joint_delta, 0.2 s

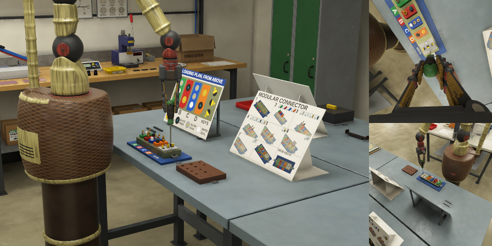R joints 53 -1 42 107 0 32 78, 291 -346 227, 0 0 -100, 76 -65 0, 31. Torso joints 407. Base. Camera -1179 -1857 725, 69 67 -26, 70 -72 0

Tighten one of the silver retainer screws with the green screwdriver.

R500500499501499501201469
